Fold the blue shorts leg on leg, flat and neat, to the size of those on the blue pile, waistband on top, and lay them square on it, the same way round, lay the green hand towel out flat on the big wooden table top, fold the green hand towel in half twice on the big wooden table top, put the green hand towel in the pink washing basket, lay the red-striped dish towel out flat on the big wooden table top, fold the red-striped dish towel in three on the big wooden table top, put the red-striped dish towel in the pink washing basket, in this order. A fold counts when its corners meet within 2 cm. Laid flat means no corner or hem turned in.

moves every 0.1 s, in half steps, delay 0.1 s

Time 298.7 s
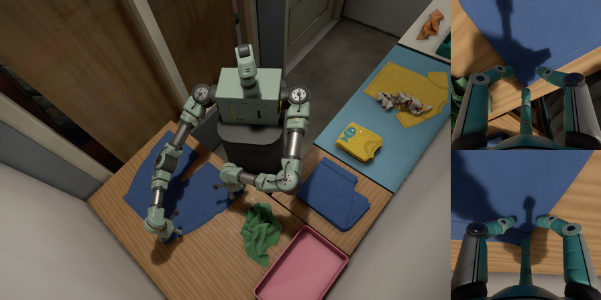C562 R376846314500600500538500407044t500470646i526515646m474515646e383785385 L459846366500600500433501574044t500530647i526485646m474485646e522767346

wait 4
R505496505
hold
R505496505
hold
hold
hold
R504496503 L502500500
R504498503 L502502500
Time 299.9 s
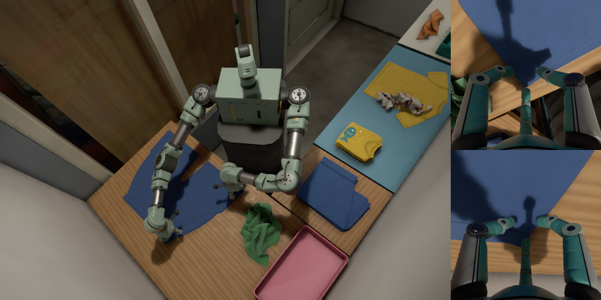C562 R376846314500600500538500407044t500470646i526515646m474515646e383785385 L459846366500600500433501574044t500530647i526485646m474485646e522767346

R504502503 L502504502
R504504503 L502506502
R501506504 L502506502
R501506504 L502508500
R501506504 L502508502
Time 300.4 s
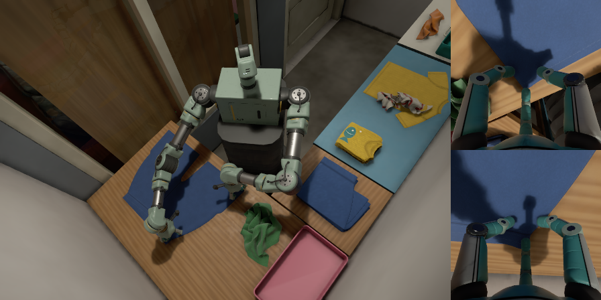C562 R376848314500600500538500407044t500470646i526515646m474515646e384786385 L459848366500600500433501574044t500530647i526485646m474485646e522768346

R504506503 L502510502
R504506503 L502508502
R504508503 L502508500502500500500
R504508503 L502508500
R504508503498500500500 L504510501
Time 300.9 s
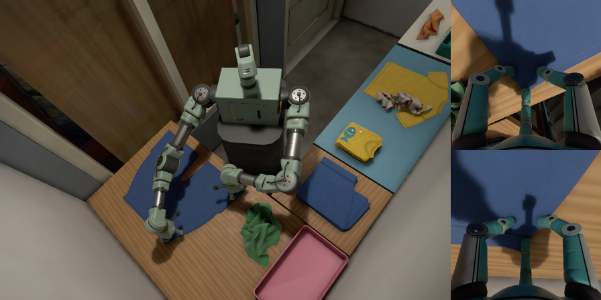C562 R376850314500600500538500407044t500470646i526515646m474515646e385787384 L458850366500600500433500574044t500530647i526485646m474485646e522770347

R504506503 L504510503
R503506505 L502508502e504516503
R503506505 L502508502
R503506505 L502508502
R503496505 L502498500
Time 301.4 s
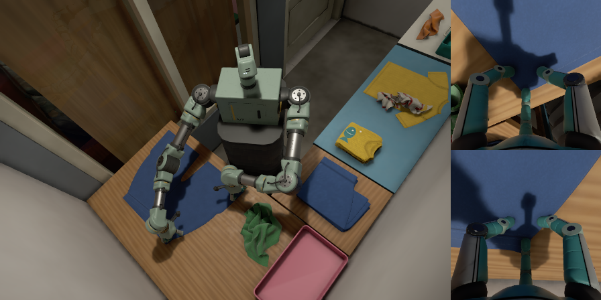C562 R376852314500600499538499407044t500470646i526515646m474515646e385787384 L458852366500600500433500574044t500530646i526485646m474485646e523772347

Lt500501500i500500501
Lm500500501
L502498502
hold
Rm500501501
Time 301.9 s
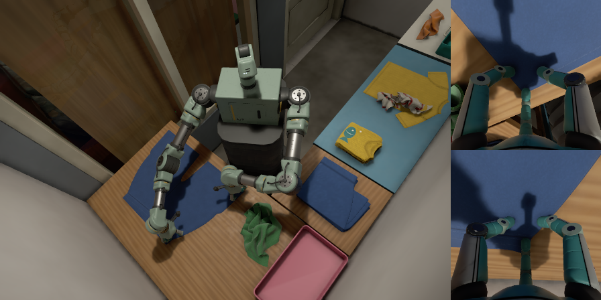C562 R376852314500600499538499407044t500470646i526515646m474515646e385787385 L458852366500600500433500574044t500530646i526485647m474485647e522772347

hold
R504498503 L502500502
R504500503 L502502502
Li501500500
R503502505
L504504501
Rm499501500
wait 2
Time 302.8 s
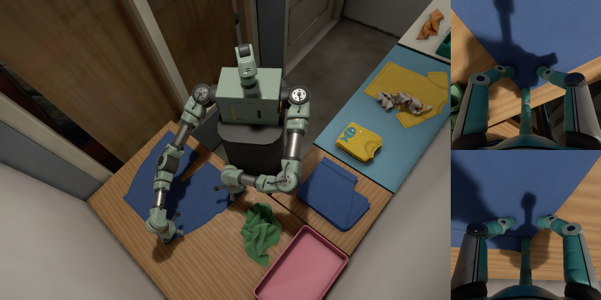C562 R376852314500600499538499407044t500470646i526515646m474515646e385787384 L459852366500600500433500574044t500530646i526485646m474485647e522772347

Rt500504500i496498500m503498500 L502502502t500496501i496502501m505503500
Lt500496500i496502500
Rt500504500 L502504502t500495500
R503502505t500505500i496498500m503498500 Lt500494500i495503500m505503500
Ri496498500m503498500 Lm505503500
Rt500505500i495498500m503498501 Lt500494500i496502500
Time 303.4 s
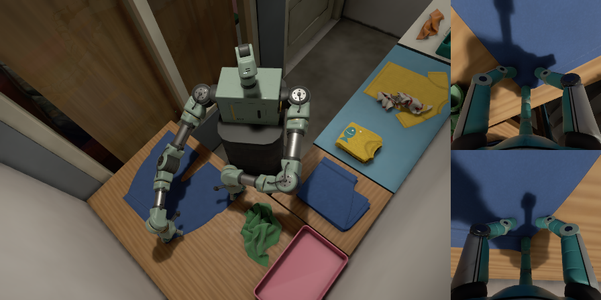C562 R376852314500600499538499407035t500475647i523513647m477513646e385787384 L458852366500600500433500574032t500524647i522488647m480489647e522772347

R504502503t500505500i495498500m503498501 L504504501500500500500t500494500i495502500m505503500
Rt500505500i495497500m504498501 Lt500493500i495502500m505503500
Rt500505500i495497500m504498500 Lt500493499i495502500m505503500
Rt500506500i494497500m505498500 Lt500493499i495503500m505503500
Rt500506500m505498500 L506504501t500493499i494503499m505503499
